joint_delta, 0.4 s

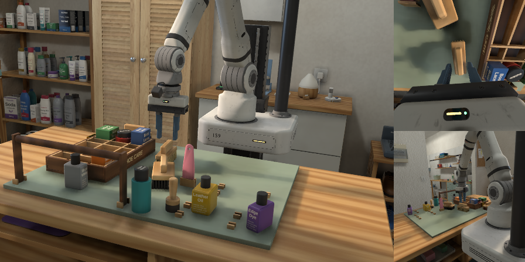R joints 16 20 125 -1 36 -22, 460 -117 99, 0 -1 -100, 10 -99 1, 38. Torso joints 527. Base. Camera 1525 320 440, -92 -30 -27, -32 95 5

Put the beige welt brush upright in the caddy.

R501522505501473500500 B500500500
